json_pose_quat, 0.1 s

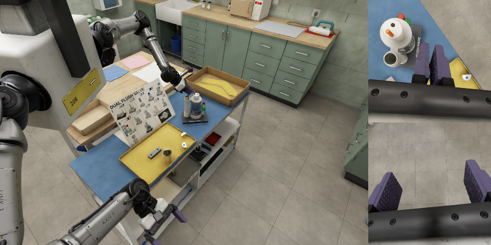R 472 -312 324, 75 -34 -57, -41 -91 0, 94. L 388 500 292, 68 20 -71, 28 -96 0, 7. Base. Camera 552 -516 1012, -14 71 -69, 98 19 0
{"right": {"position": [0.472, -0.312, 0.324], "rotation": [0.098, 0.867, -0.188, 0.452], "gripper": 0.094}, "left": {"position": [0.388, 0.500, 0.292], "rotation": [0.053, -0.915, -0.132, -0.378], "gripper": 0.007}, "base": [0.000, 0.000, 0.000]}

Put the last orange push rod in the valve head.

{"right": {"rotation": [0.099, 0.866, -0.188, 0.453]}, "left": {"position": [0.410, 0.544, 0.315], "rotation": [0.053, -0.914, -0.132, -0.379], "gripper": 0.001}}
